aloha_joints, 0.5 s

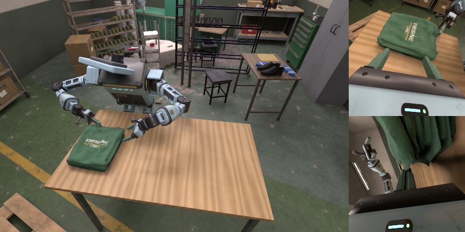R joints 70 76 -63 135 124 -16 -151, 396 -138 80, 30 91 -28, -10 -27 -96, 2. L joints 119 51 -77 87 -49 65 -54, 585 171 201, 7 -82 -57, -100 -9 1, 89. Torso joints 339. Base. Camera 1344 569 1045, -75 -10 -65, -14 99 1
[2.070, 0.891, -1.340, 1.521, -0.861, 1.140, -0.951, 0.80, 1.226, 1.334, -1.106, 2.361, 2.168, -0.274, -2.641, 0.02, 0.339, 0.000, 0.000, 0.000]

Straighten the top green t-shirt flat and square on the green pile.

[2.070, 0.891, -1.340, 1.521, -0.860, 1.140, -0.951, 0.80, 1.190, 1.344, -1.090, 2.371, 2.197, -0.257, -2.680, 0.15, 0.339, 0.000, 0.000, 0.000]
